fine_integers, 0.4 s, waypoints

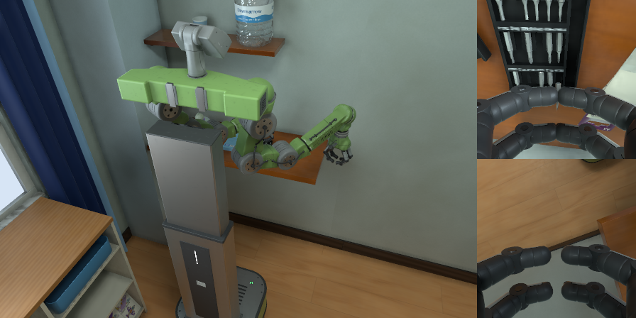R 369 -486 1079, 0 0 -100, 34 94 0, 8, tips 18 -12 130, 18 12 130, -18 12 131, -18 -11 131. L 637 -53 945, 33 7 -94, -21 98 0, 0, tips 18 7 131, 18 -6 131, -18 -6 130, -18 6 130. Base. Camera -962 -558 2093, 73 31 -61, 36 -93 -4
36901,-48591,107858,5425,30935,-7,757,1843,-1173,13016,1842,1184,13041,-1842,1167,13060,-1842,-1144,13061,63683,-5265,94500,-2946,27786,476,0,1843,736,13059,1842,-623,13064,-1842,-578,13017,-1842,574,13016,0,0,0

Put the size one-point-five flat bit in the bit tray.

36901,-48576,107864,5423,30932,-23,732,1843,-1105,13015,1842,1153,13036,-1842,1191,13074,-1842,-1168,13076,63502,-5288,94206,-3012,27770,528,0,1843,273,12792,1842,262,12479,-1842,209,12588,-1842,-213,12586,-1,0,-11
